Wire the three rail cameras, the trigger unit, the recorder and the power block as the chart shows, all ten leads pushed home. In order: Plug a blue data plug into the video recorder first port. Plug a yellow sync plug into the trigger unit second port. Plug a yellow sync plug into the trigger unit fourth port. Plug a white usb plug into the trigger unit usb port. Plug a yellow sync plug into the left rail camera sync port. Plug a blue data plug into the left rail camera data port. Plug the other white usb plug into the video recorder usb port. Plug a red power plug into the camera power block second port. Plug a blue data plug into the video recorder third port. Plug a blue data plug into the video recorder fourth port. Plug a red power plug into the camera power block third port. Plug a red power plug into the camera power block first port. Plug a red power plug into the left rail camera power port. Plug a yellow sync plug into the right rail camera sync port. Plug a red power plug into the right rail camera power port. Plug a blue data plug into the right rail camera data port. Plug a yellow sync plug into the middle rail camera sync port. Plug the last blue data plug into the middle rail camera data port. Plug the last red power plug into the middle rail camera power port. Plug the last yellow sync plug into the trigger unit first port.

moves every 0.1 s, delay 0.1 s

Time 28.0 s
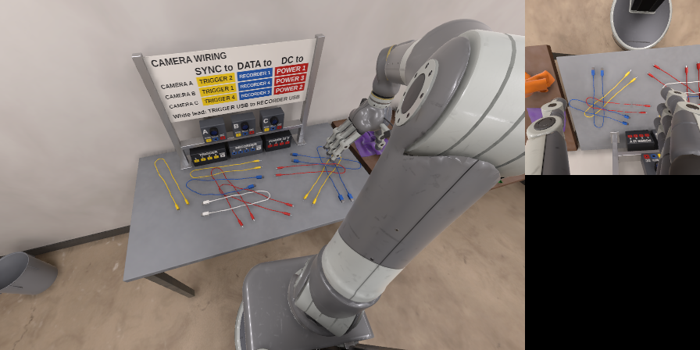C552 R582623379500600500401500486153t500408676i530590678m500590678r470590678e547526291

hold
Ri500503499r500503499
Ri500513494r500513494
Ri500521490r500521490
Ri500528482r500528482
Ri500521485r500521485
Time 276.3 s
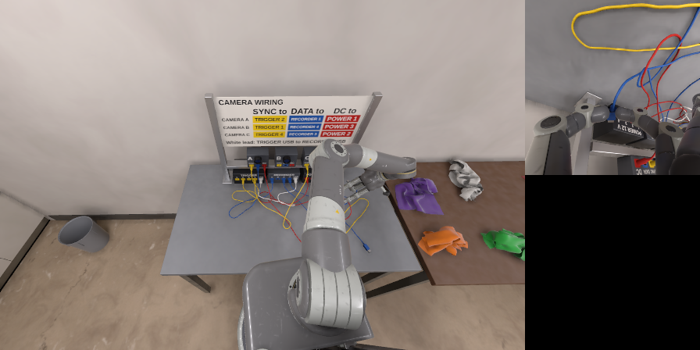C552 R621713402470590532420494441009t500483658i530626655m500515660r470626655e548613365

R461464480500515499500e443468500
R452472486499517499500e434475496
R445481491499518499500e430479490
R443487495500518499500e426481483
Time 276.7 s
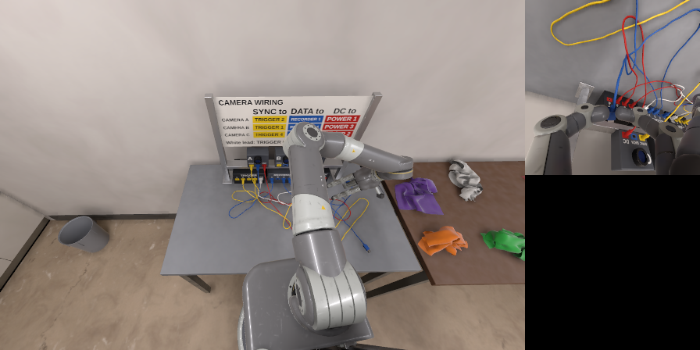C552 R603698395481590540407497463009t500483658i530626655m500515660r470626655e519601363

R442493500500518499500e426488477
R444498507500517499500e429494472
R453508519499513499500e446503476
R464515528499509499500e464511483
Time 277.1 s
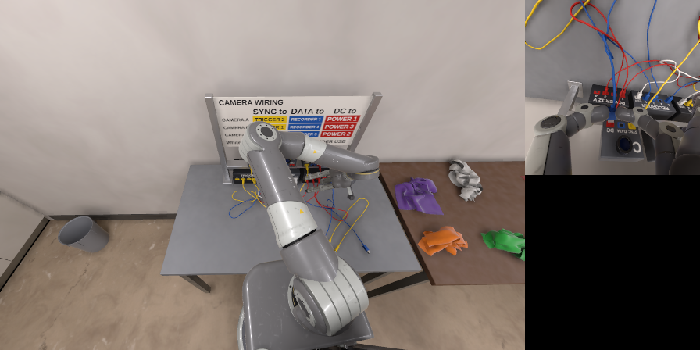C552 R579696397494590544401499489009t500483658i530626655m500515660r470626655e490598352

R478517531e480513492
R489515528500502500500e495514500
R495512521
R498508515
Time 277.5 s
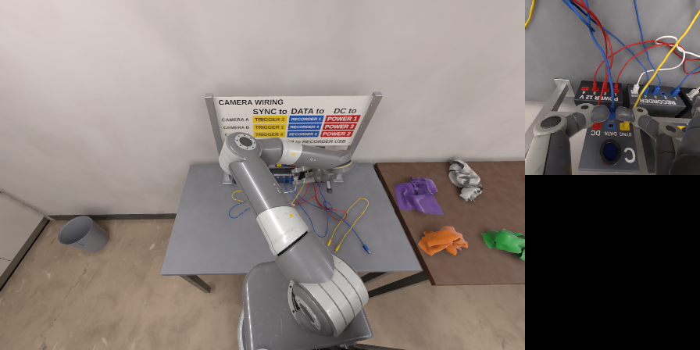C552 R570703409498590543400499497009t500483658i530626655m500515660r470626655e485603351

R500503508
hold
hold
hold
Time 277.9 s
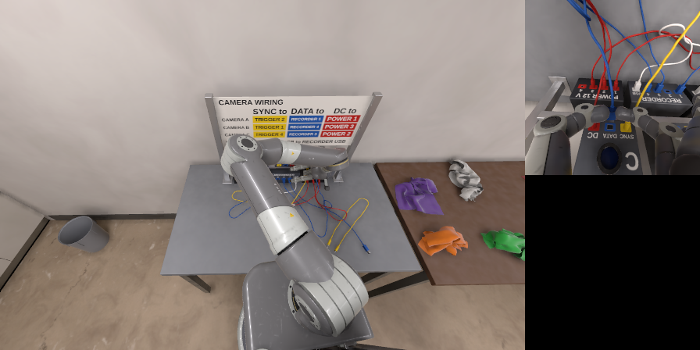C552 R570704412498590543400499496009t500483658i530626655m500515660r470626655e485604351

hold
hold
hold
R501500507500499499500
R501500515500498499500
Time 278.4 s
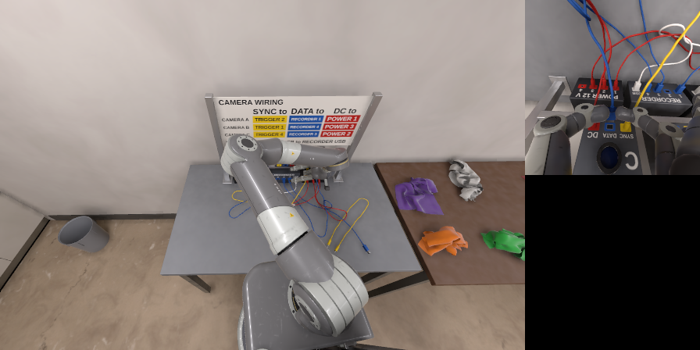C552 R570704414498590543400500496009t500483658i530626655m500515660r470626655e486604352

R500499516500498499500
R500499513
R501499510
R500500509
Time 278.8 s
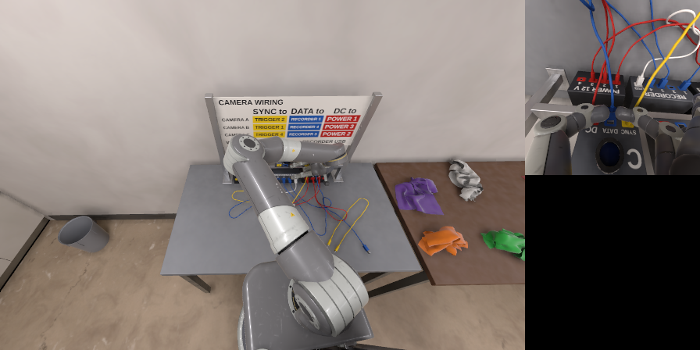C552 R570704420498590543400501494009t500483658i530626655m500515660r470626655e488605353

R500500506
hold
hold
hold
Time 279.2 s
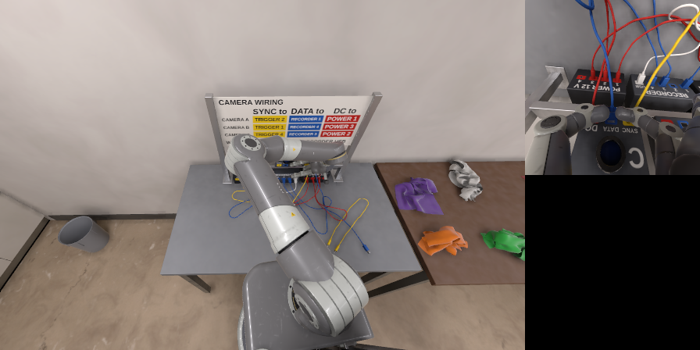C552 R570704421498590543400501494009t500483659i530626655m500515660r470626655e488605353

hold
R500500506500499500500e500505501
R500500509500498500500
R500500510500498500500
R499500512
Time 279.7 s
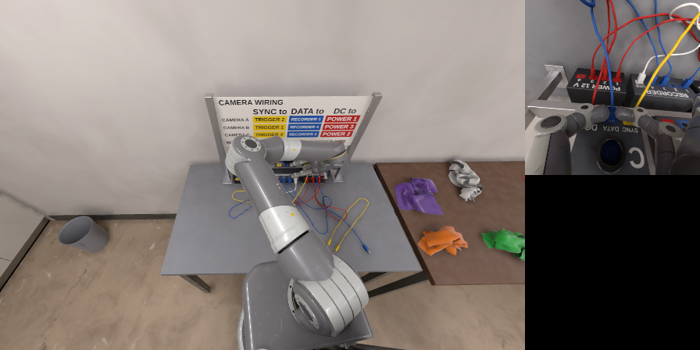C552 R570704422497591542400501492009t500483658i530626655m500515660r470626655e489607354

hold
hold
hold
hold
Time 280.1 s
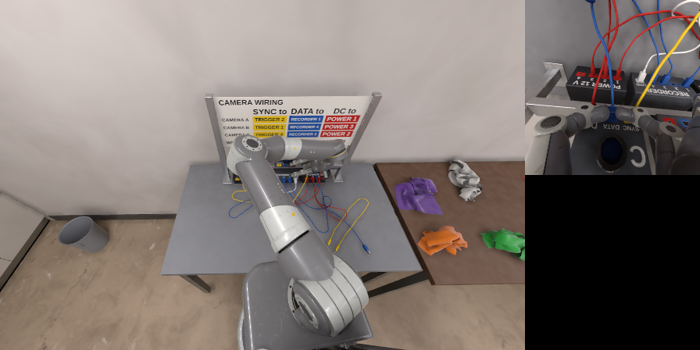C552 R570704423497590543400501491009t500483658i530626655m500515660r470626655e489607354

hold
Re506488501
Re513476502
Re516472502
Re516473501
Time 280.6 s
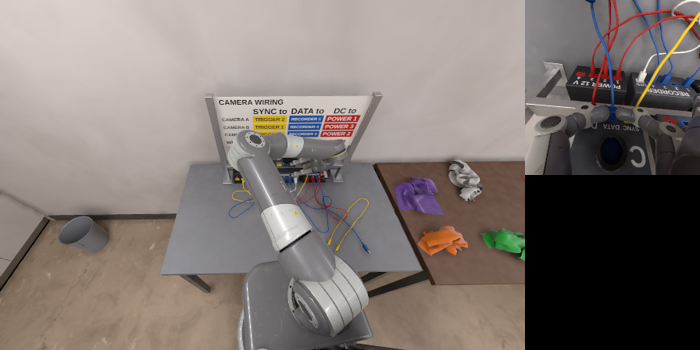C552 R570704423497590543400501491009t500483658i530626655m500515660r470626655e493598355

Re519474501
Re520474500
Re520476500
Re521476499
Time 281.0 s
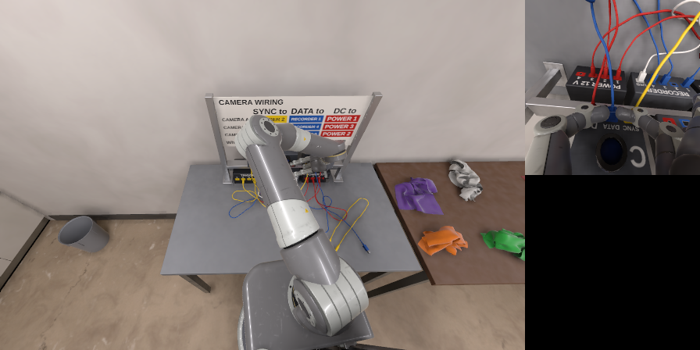C552 R570704423497590543400501492009t500483658i530626655m500515660r470626655e501586354

Re522478499
Re523481499
Re524481498
Re525482498
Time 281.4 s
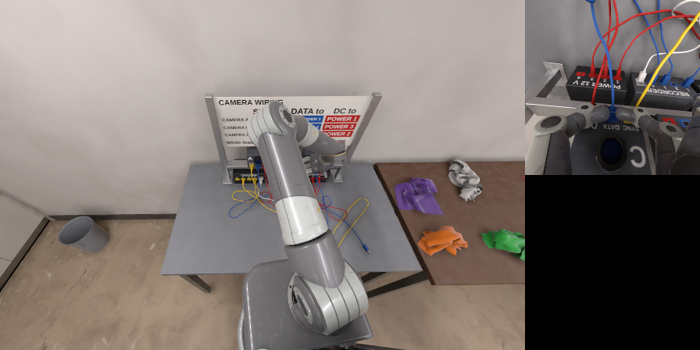C552 R570704423497590543400501492009t500483658i530626655m500515660r470626655e510576353

Re525484498
Re525485497
R500501506500499500500t500509495m500486492e524487497
R500501504t500503498m500494497e516491497
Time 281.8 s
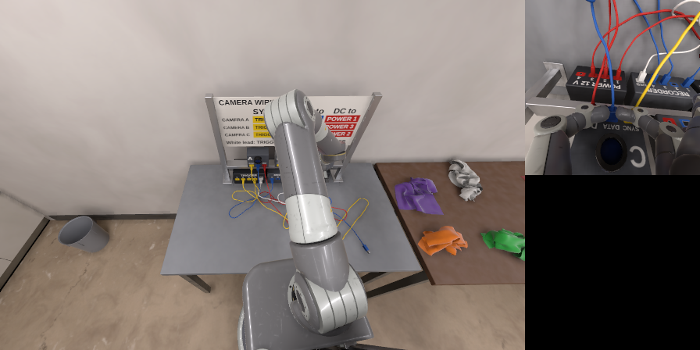C552 R570704423497590543400501491009t500483658i530626655m500515660r470626655e520569351

R499501500t500499500m500500501
Rt500498500m500502500
R499500499t500496500m500503500
R500498492t500495500m500505500
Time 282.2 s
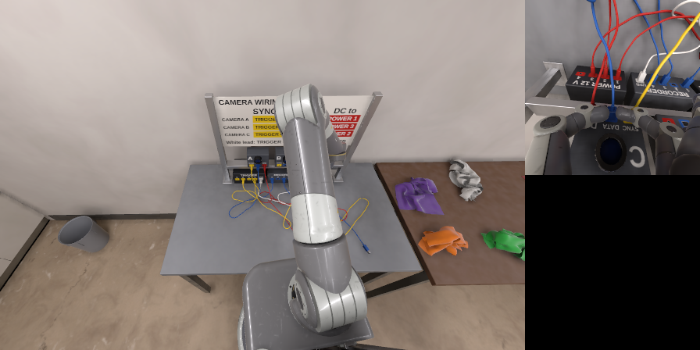C552 R570704423497590543400501491011t500482658i530626655m500516660r470626655e522567350

R500495482t500492500i500499501m500507500r500499501
R501488468t500494500
R501482456
R502481449500497500500r500499501
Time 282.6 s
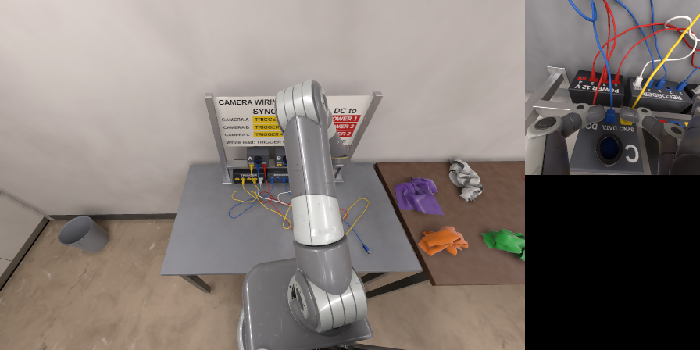C552 R570700412497590543400501491024t500475658i530625656m500522660r470626656e522559344

R504485447500492501500e507476481
R507497453499482502500
R509508463499473502500
R510515469500469502500
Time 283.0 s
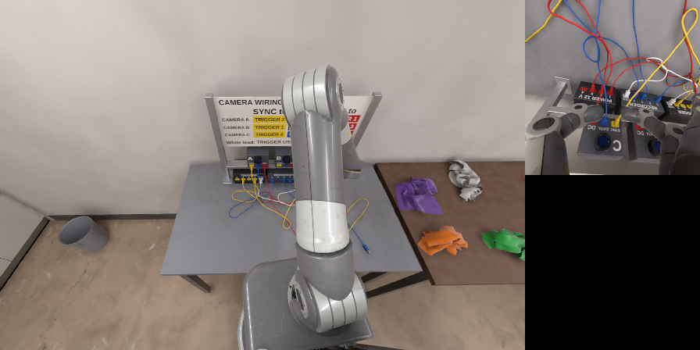C552 R572696391488590542404500471026t500474658i530625656m500523660r470625657e529554341

R510516473500468503500
R510516473499468503500
R510516474499468503500
R509517474499469502500
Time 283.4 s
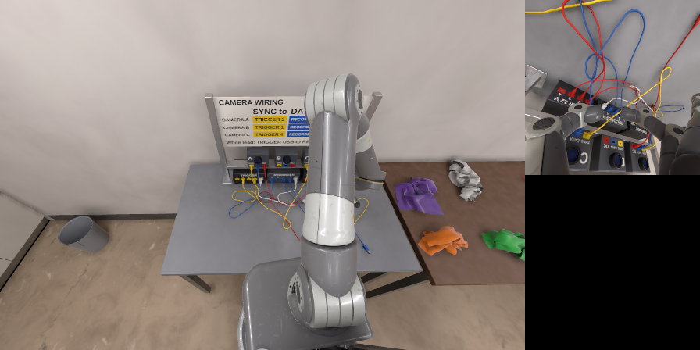C552 R575702378467589530429497429026t500474658i530625656m500523660r470625657e542563348

R509516474498469502500
R508515475498469502500e512528515
R508516475498469502500
R508516475498469501500
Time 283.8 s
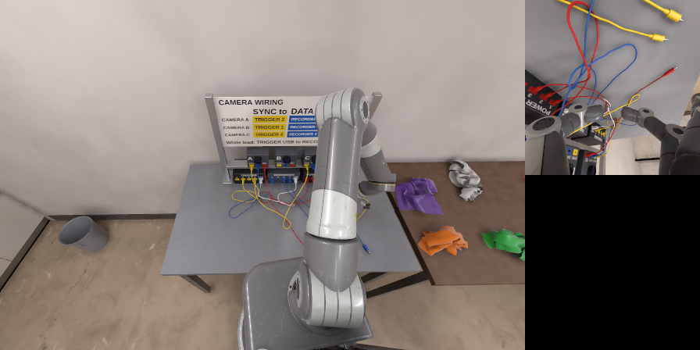C552 R579709366454588509471494404026t500474658i530625656m500523660r470625657e548574354

R508516475498469501500
R507516475497469501500
R506516476497469501500
R506516476498469500500
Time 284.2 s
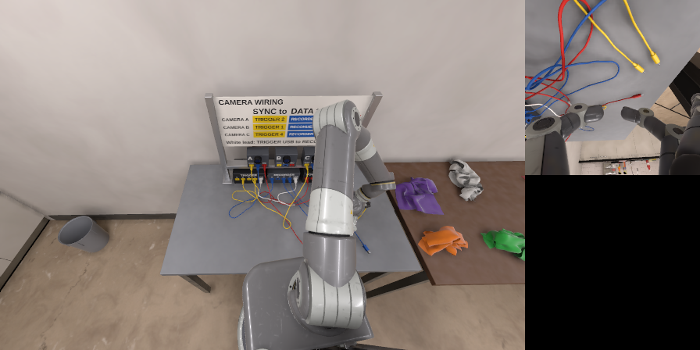C552 R582716354454587483520491402026t500474658i530625656m500523660r470625657e547585359

R506516475498470499500
R505517478498470499500
R504520482498471499500e473526509
R502522489498476499500
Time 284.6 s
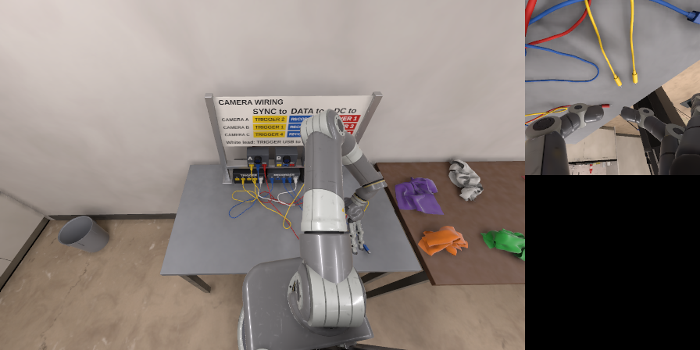C552 R585724344467586462562490422026t500474658i530625656m500523660r470625657e538595363

R500523495499480499500
R499520499500485499500
R499515500500490499500
R499508501500495499500
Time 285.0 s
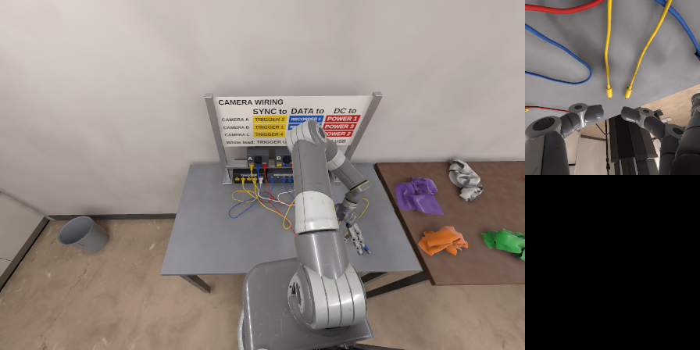C552 R586733341479586453581488443026t500474658i530625656m500523660r470625657e532604365

R499503500500498499500
R500500500
hold
hold
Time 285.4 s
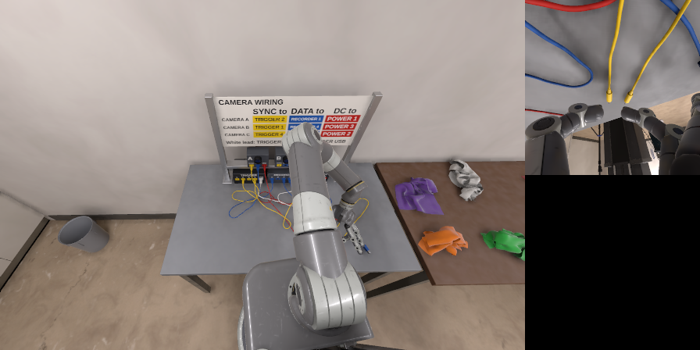C552 R586735341481586452583488445026t500474658i530625656m500523660r470625657e531604365

hold
R498508499t500506500m500495500
R497515498500499500500
R498518499m500495500
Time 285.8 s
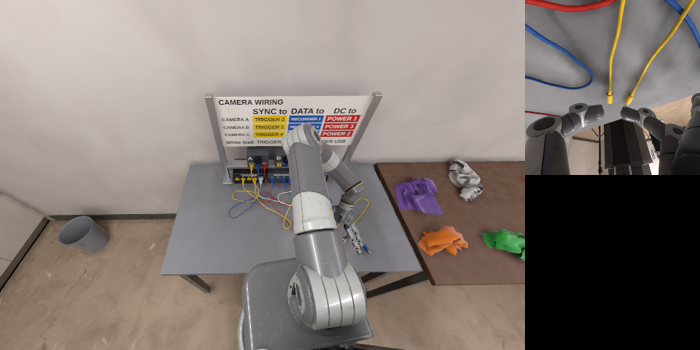C552 R585738341482586452583488446020t500477658i530625656m500520660r470625657e531607365

R499517500t500504500m500495500
R500514499501500500500m500495500
R500509500t500503500m500495500
R500504500t500503500m500495500
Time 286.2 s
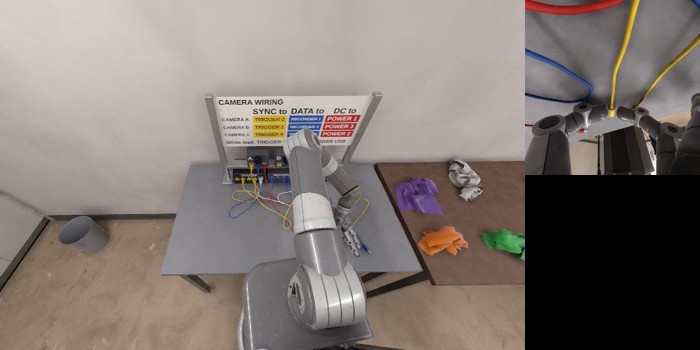C552 R585744341482586453583488446011t500481658i530625656m500515660r470625657e532611366

R500501500t500504500m500495500
Rt500504500m500495500
Rt500504500m500495500
Rt500502498i500499501m500494497r500499501
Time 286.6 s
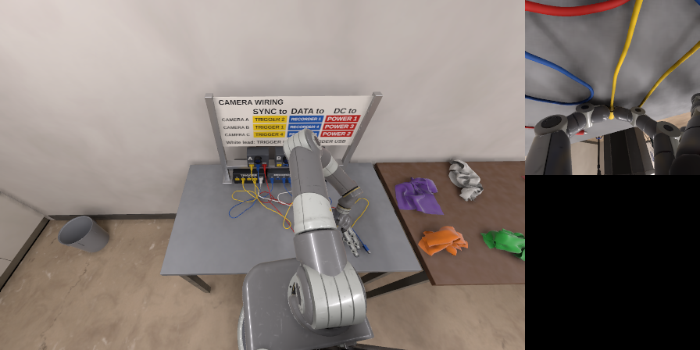C552 R585744341482586453583488446005t500484658i530625656m500512661r470625657e532611366

Rt500509494i500495504m500483489r500496503
Rt500515489i500493506m500474480r500493506
Rt500518488i500493506m500471478r500492507
Rt500519488i500492506m500470478r500492506
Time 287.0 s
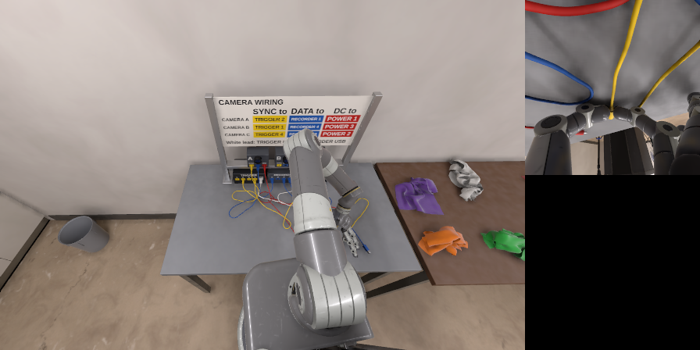C552 R585744341482586453583488446004t500484658i530619661m500511661r470619662e532611366

Ri500492506r500492506
Ri500508494m500470477r500508493
Ri500513489r500513489
Ri500515486r500512490
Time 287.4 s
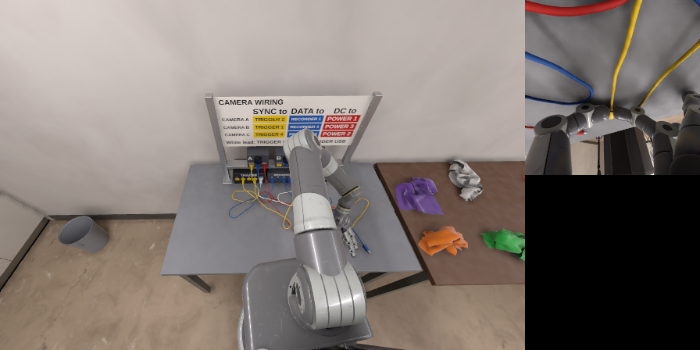C552 R585744341482586453583488446004t500484658i530623658m500511661r470621660e532611366

Ri500507493
Ri500504496
Ri500502498
Ri500501499
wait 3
R499492500499501500500
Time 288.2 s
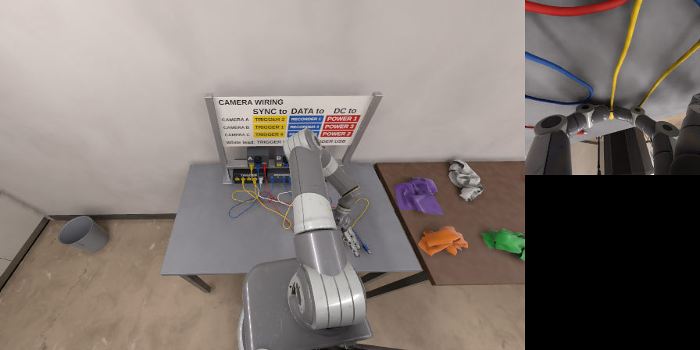C552 R585744341482586453583488446004t500484658i530626656m500511661r470626655e532611366

R497480500499504499500
R492465502499509498500
R487456505498514498500
R481457511496521497500
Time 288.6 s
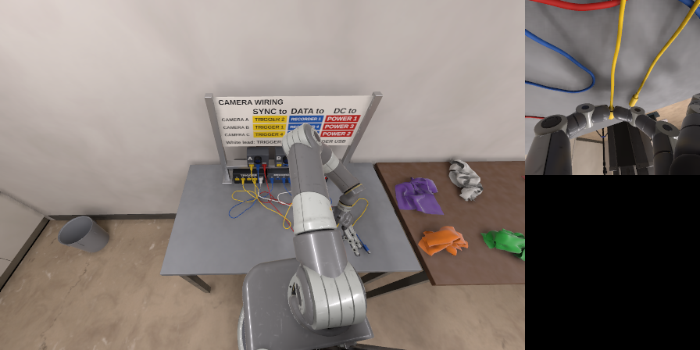C552 R582733342479586454577486438004t500484658i530626656m500511661r470626655e529599364

R475464516495527496500
R472473519494530496500
R471479519493531497500
R472481520493531499500e504484495
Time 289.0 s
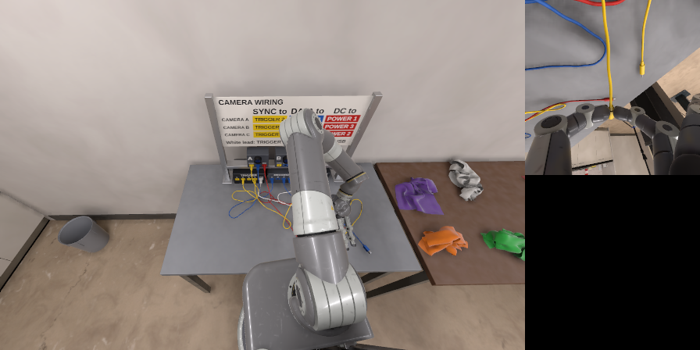C552 R571718349467585459545476414004t500484659i530626656m500511661r470626655e528587360

R472481520493531500500
R472482519493531500500
R472482520493532500500
R473483521494532501500
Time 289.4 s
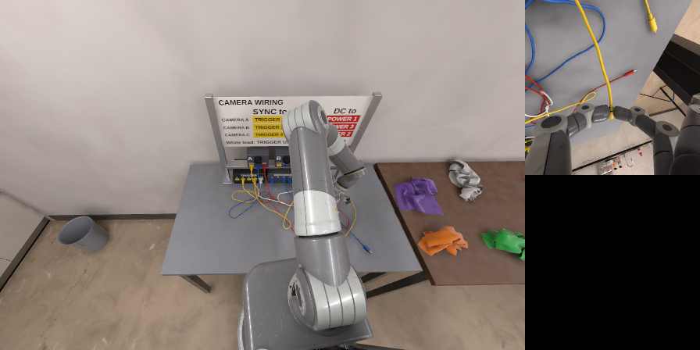C552 R558710358452582470500465406004t500484659i530626656m500511661r470626655e529579357

R474485522494531503500
R475487523494531504500
R476489525494531504500
R477490527494531504500
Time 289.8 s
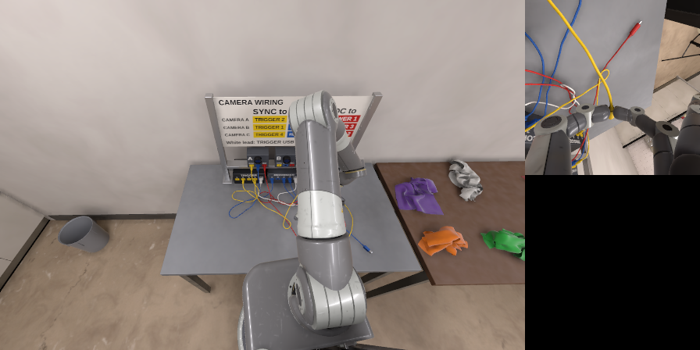C552 R546704368439579488458456420004t500484659i530626656m500511661r470626655e532571353

R479492528495531505500
R480494530496531506500e505491494
R481496531496532506500e502493495
R481498533497531506500
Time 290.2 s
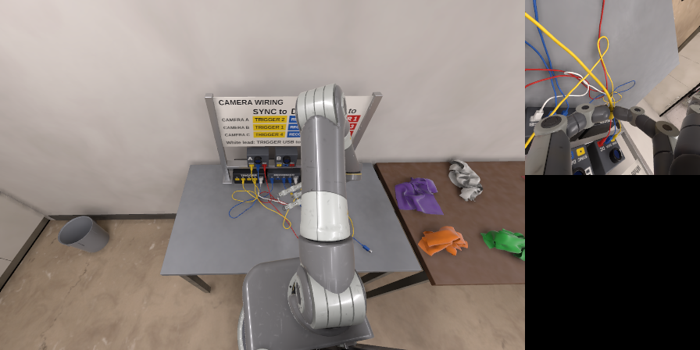C552 R537701381434574513431447451004t500484659i530626656m500511661r470626655e534566350

R482499534498531507500
R482501536499530507500
R482503539500526506500
R483506537500518504500
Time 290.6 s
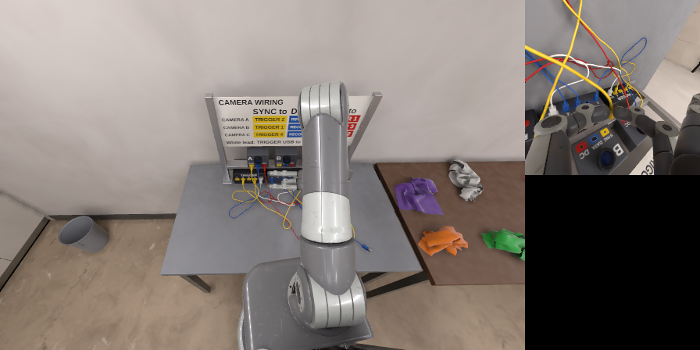C552 R529701398439569539422438488004t500484659i530626656m500511661r470626655e533564349

R487508532500511502500
R491507525e492510506
R494505517501502500500e493509505
R497503509
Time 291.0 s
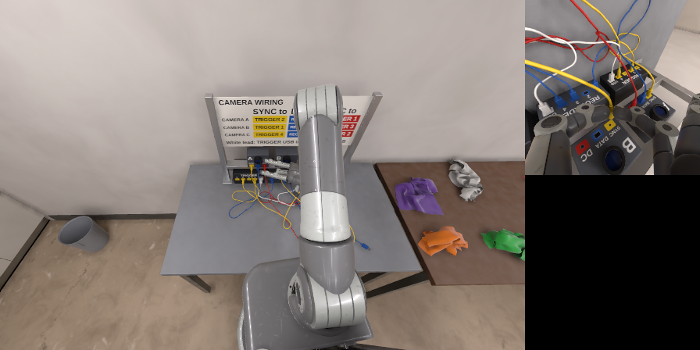C552 R523703411443567547423436499004t500484659i530626656m500511661r470626655e530568351

hold
hold
hold
hold
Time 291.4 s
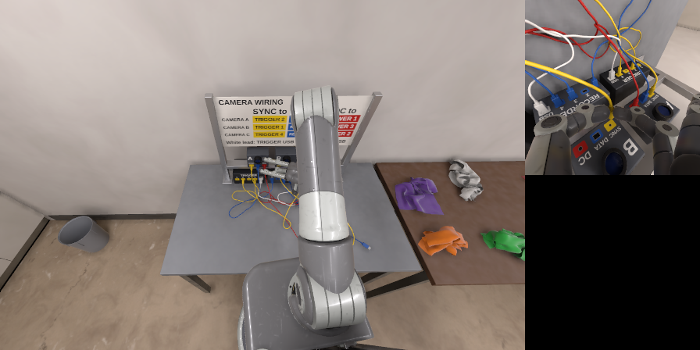C552 R523704412443567548423436499004t500484659i530626656m500511661r470626655e530568351

hold
hold
hold
R500500501
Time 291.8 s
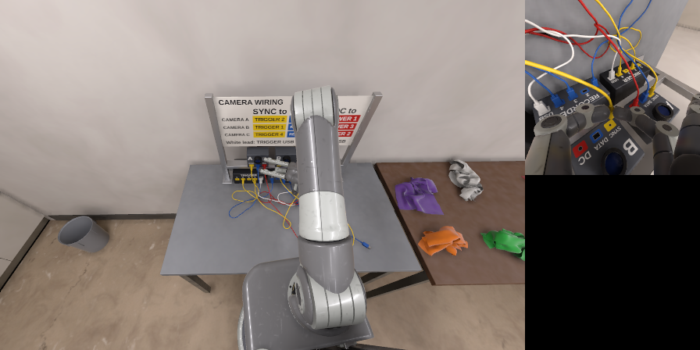C552 R523704412443567548423436499004t500484659i530626656m500511661r470626655e530568351

R501500508499500500500
R501499514498499500500
R501499515
R501499513
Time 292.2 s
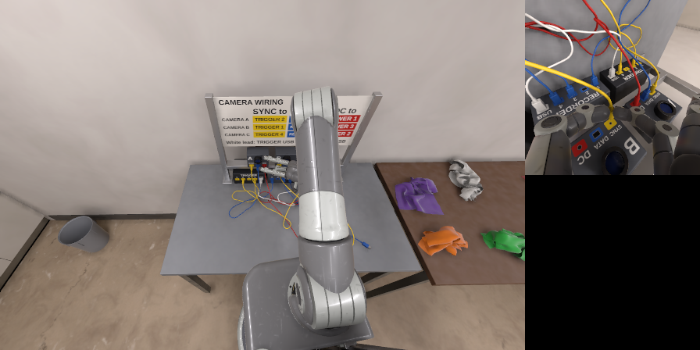C552 R523704416443568546423436499004t500484659i530626656m500511661r470626655e531569352

R500499511
R500500509
R500500505
hold
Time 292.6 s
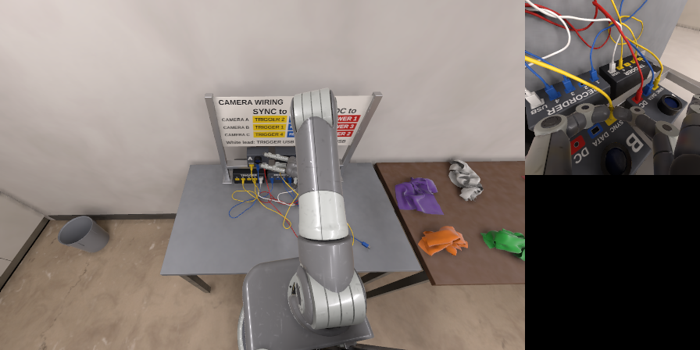C552 R524704420443568546423436499004t500484659i530626656m500511661r470626655e531571353

hold
hold
R500500502
R500500504500499500500
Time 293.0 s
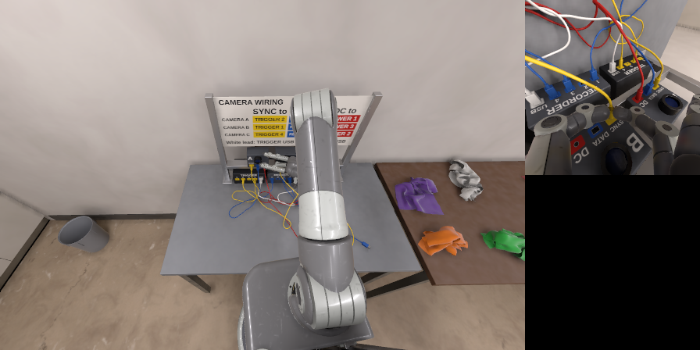C552 R524704420443568546423436499004t500484659i530626656m500511661r470626655e531571353

R500500506500498500500
R500500507500498500500
R500499508500498500500
R500500510500498500500
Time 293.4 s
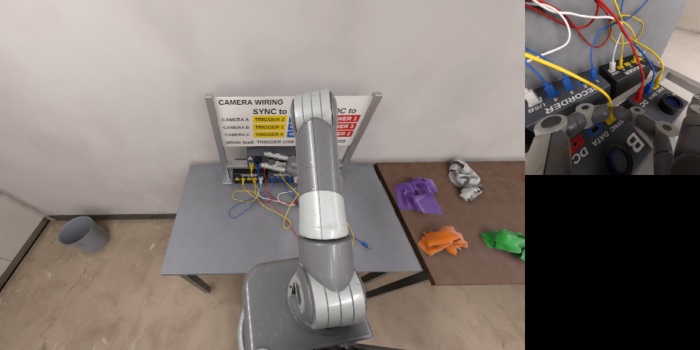C552 R524704422442568544423436497004t500484659i530626656m500511661r470626655e531572354

R500500511501498500500
hold
hold
hold
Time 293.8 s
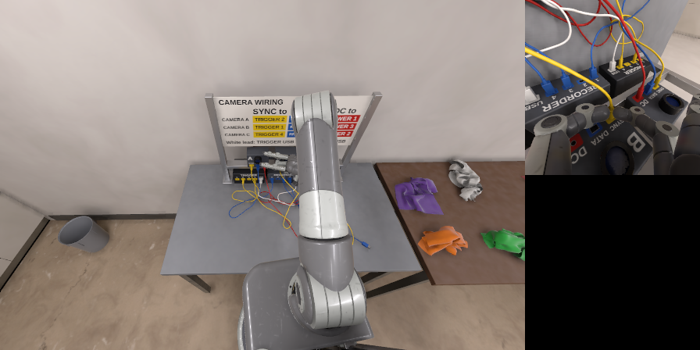C552 R524704423440568543423436495004t500484659i530626656m500511660r470626655e532573355

R500499503500500500500t500515491i500501499m500477484
R500499500t500505497m500491495
Rt500499500i500501500m500501500
R500500499t500498500m500502500
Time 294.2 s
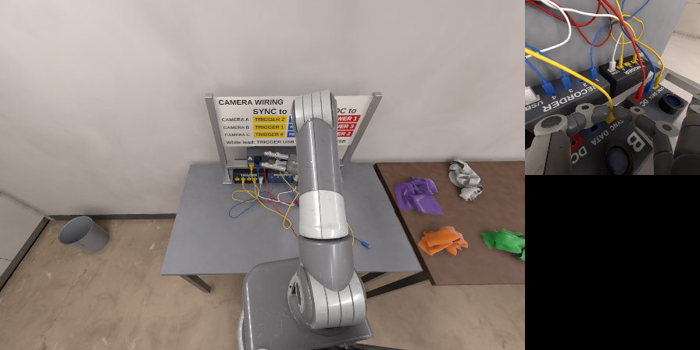C552 R524704423441568543423436496004t500483659i530626656m500510661r470626655e532572354

R502498492t500496500m500504500
R505494482t500495500i500500501m500505500
R511487470t500489500m500513500r500499501e503484490
R518483461500501500500t500492499e505478486
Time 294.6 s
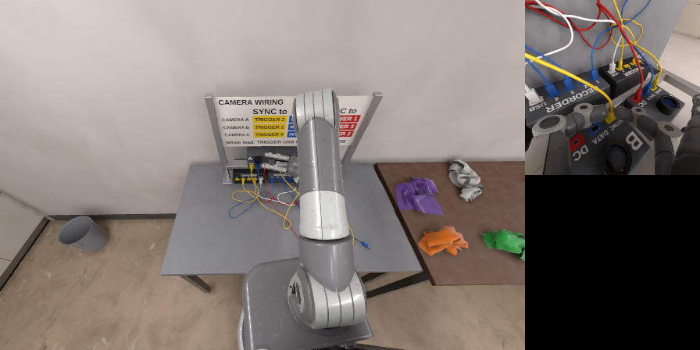C552 R525702417441568543423436495012t500480659i530627655m500514660r470626655e532568351

R526488458500507498500e507477485
R533495458500513496500r500499501e506479485
R538504461499519494500e503485489
R541510465498524493500e500491493
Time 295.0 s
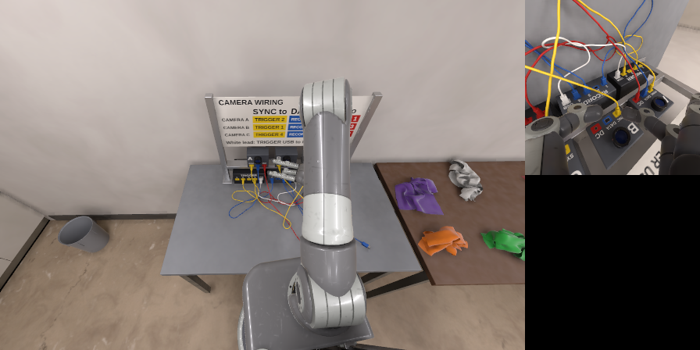C552 R538698399451570551421439507029t500473658i530625657m500525661r470625656e535559345

R542513468497526492500
R542515468496527492500
R542514468495527492500
R542514468495527492500
